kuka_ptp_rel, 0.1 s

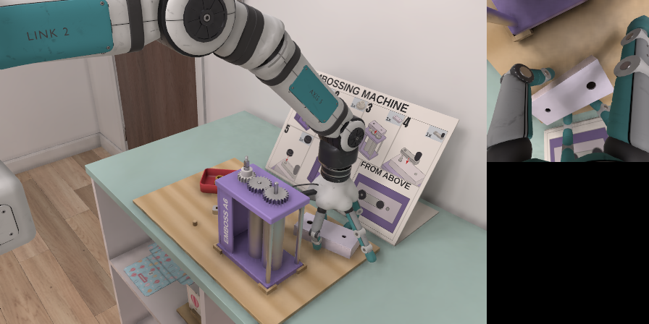R joints 10 82 53 0 45 -21, 725 -111 29, 0 0 -100, 98 19 0, 78, tips 0 -47 147, 111 -36 131, 28 38 147, -28 38 146, -113 -37 129. Torso joints 858. Base. Camera 74 -512 653, 60 61 -52, 72 -69 1

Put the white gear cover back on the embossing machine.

GRIP(66.7)
SET_thumb({thumb_x 0.0, thumb_y 3.6, thumb_z 0.0})
SET_middle({middle_x -2.0, middle_y -2.6, middle_z 0.0})
SET_ring({ring_x 2.0, ring_y -3.0, ring_z 0.0})
